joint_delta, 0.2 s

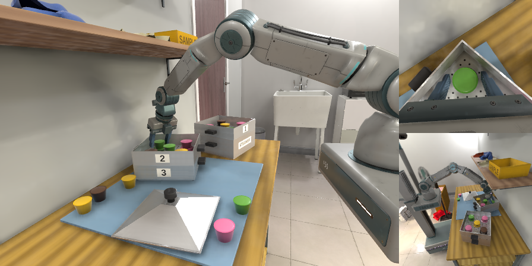R joints 7 63 -29 67 30 32 2, 741 -297 102, 33 -27 -90, -64 -77 0, 63. Torso joints 537. Camera 402 543 382, 18 -95 -27, -98 -18 -4

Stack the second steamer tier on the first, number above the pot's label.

R500500500500500501500500
